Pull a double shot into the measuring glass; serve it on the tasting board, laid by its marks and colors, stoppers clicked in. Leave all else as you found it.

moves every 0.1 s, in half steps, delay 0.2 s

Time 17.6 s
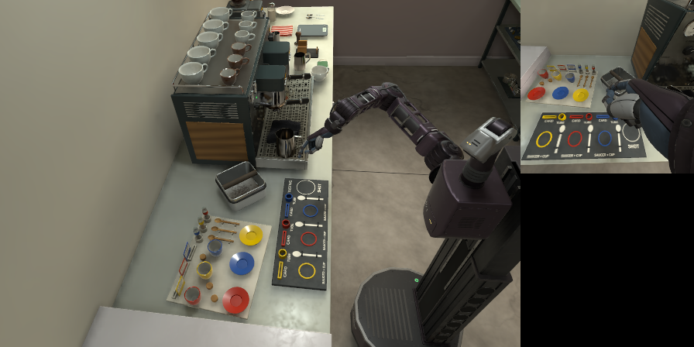C548 R516726461490581442413521544000t528565580i524592602m505534554r491531549l481531546e582706518

B557528562
B555527559
B551524554
B544520547
B535516538
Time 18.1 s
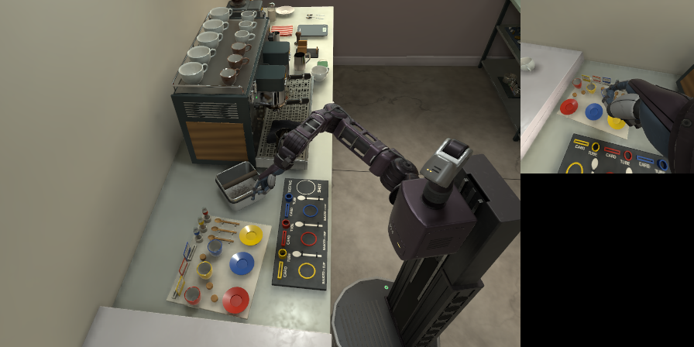C548 R476726417504581442405521523000t528565580i524592602m505534554r491531549l481531546e529706488

B525512527
B514507516
hold
hold
hold
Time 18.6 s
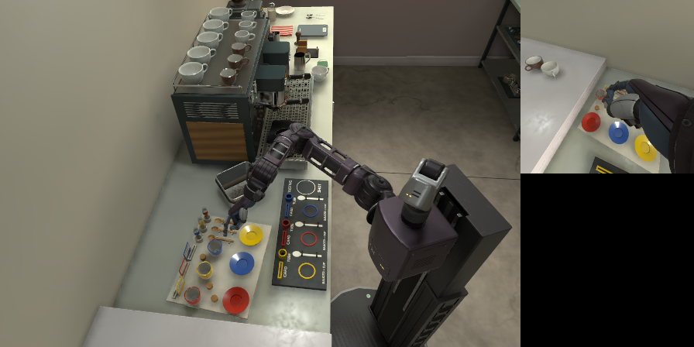C548 R462726393510581443403521512000t528565580i524592602m505534554r491531549l481531546e511707474

hold
hold
hold
hold
hold
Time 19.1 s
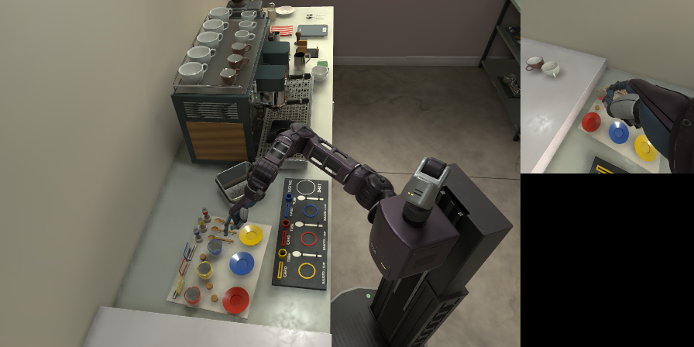C548 R462726394510581443403521512000t528565580i524592602m505534554r491531549l481531546e511706474

hold
Rt499490510i497500500m500500501
Rt495466524i493499501m500501504r500500501
Rt491443526i492497502m500500505r500501503l501500501
Rt488441516i493497502m500502507r500502505
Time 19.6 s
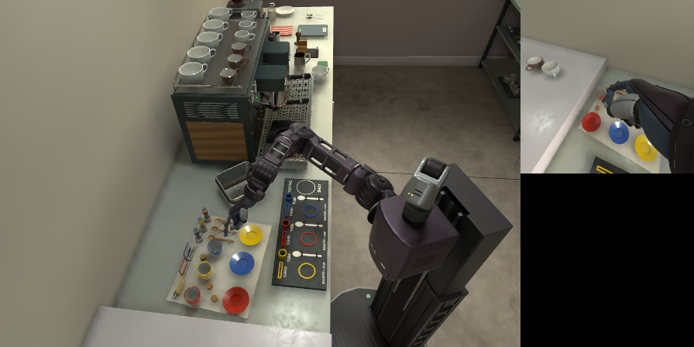C548 R462726394510581443403521512000t527561585i523592602m505534554r491531549l481531546e511706474

Rt489453502i495497501r500501504l501501503
Rt493473496
Rr500500501l500501502
Ri499500500r500501501
R501504502501498502500t499511501i499491502r500501501l500501501
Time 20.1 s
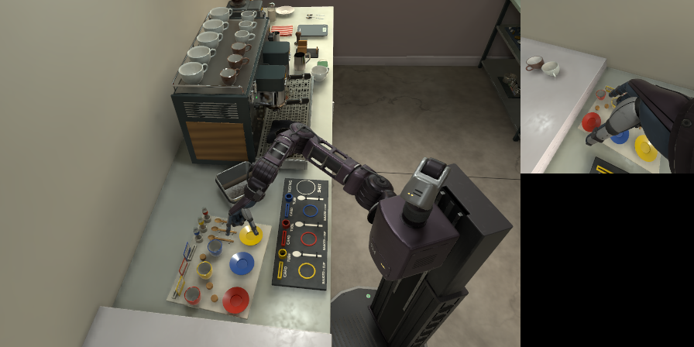C548 R462726394510581443403521512057t514493604i513589604m505536562r491533554l482532549e511706474

R495516512505490504500t499515501i499489501r500501501
R488528524508482507500t500514501i500488501
R485536535510478510500t500510500i500489500
R482542539511474512500t500511500i500488500
R481548542512472514500t500512500i500488500
